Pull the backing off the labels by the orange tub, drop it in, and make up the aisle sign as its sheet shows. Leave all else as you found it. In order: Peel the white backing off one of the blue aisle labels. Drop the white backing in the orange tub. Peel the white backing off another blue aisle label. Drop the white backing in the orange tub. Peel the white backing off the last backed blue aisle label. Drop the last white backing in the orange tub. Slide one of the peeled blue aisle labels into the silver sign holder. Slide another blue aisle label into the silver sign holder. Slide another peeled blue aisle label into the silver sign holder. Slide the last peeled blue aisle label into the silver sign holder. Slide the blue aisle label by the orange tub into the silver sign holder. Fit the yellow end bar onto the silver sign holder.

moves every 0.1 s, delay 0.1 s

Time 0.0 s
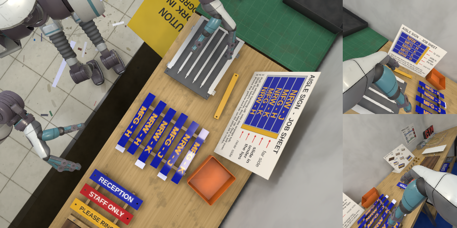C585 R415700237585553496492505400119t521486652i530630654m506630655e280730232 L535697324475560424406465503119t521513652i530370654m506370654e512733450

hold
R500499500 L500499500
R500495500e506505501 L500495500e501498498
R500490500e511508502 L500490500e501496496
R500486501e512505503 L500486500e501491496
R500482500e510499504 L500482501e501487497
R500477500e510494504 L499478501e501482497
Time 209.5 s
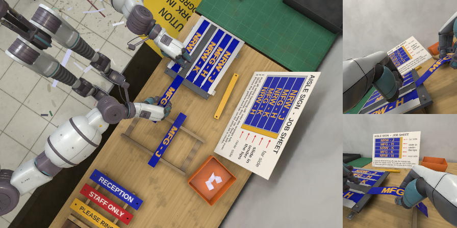C585 R489743283536582544584491447005t521540654i524576655m509554592e359689201 L510735320551580468432560543000t530446600i526441654m508446593e412731448

R505503507 L490516484e488510486
R503501505 L495517492
L497515497
L500514500
Rt500499500i500501500 L501513501
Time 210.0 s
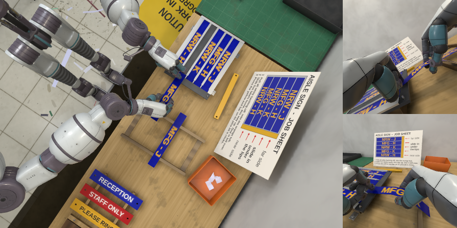C585 R491744286536582544584492447005t521540654i524576655m509554592e361690202 L506742314551580467433560543000t530446600i526441654m508446593e408734443

L502510501
R500501499500499500500t500498500i500501500 L501510501
R498500495500499501500i500502500
R495499490501500502500t500497500i499503500
R493498486502501502500t500494500i499506500
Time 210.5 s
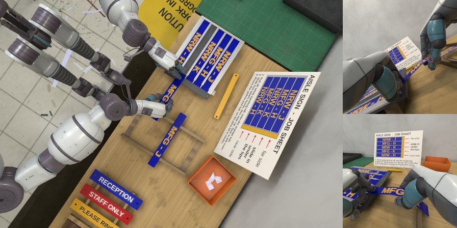C585 R490744285536582544585492447007t521538654i524578655m509554592e360690202 L506745314551579466433561543000t530446600i526439654m508446593e406734443

R492498483502500503500t500495500m500500501e490486489
R491497482502500503500e490483488
R492496482501500503500 Li500502499
R492498484501500503500i500499500
R494498487501500503500t500501500 L503509501i500502499
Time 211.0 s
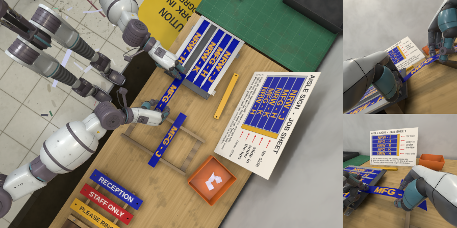C585 R485743276532583546584498446016t521532654i523584655m509554593e354682196 L506745314551579466433561543000t530446600i526439654m508446593e406734443

R497499492 L505510503i500503499
R500499498 L507511506
R503500503 L509513509i500502499
R506500506 L511515513i500503499
R508500508 L513517515
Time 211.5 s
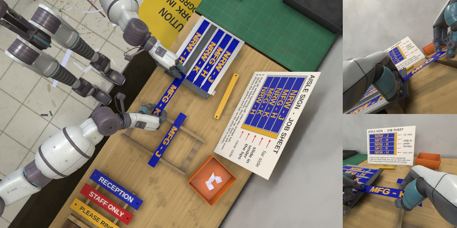C585 R483743274530583547584500446015t521533654i523583655m509554593e353681195 L507745315551579466434561542000t530446600i525438654m508446593e406733445

R508500509 L514518516
R508500509 L515519517i501507498
R509500509 L517519519e506492512
R510500510 L518519520i501510497e506492512
R510500510 L518518520i501511496e506492512
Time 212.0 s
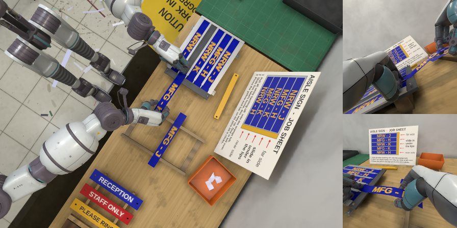C585 R486743279530583547584500446015t521533654i523583655m509554593e358684198 L511746323552578465434562542000t530445600i525432656m508446593e407729451

R509500508500500500500 L516517519e506492511
R507500506 L515514517i502514496
R505500503 L510502511i502515495
L504489503i503516495
L493483486i503515494
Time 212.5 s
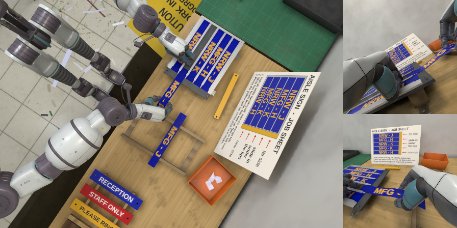C585 R488743282530583547584500446015t521533654i523583655m509554593e361686199 L516744330551579466433561543000t530445600i525438654m508446593e411725457

L482481472i502511495e506510480
Rt500500499 L479487470i500501500e501513477
L483494477i499495502e498511481
L492501488e498507489
Re501498499 L498501496i500498501e499502496
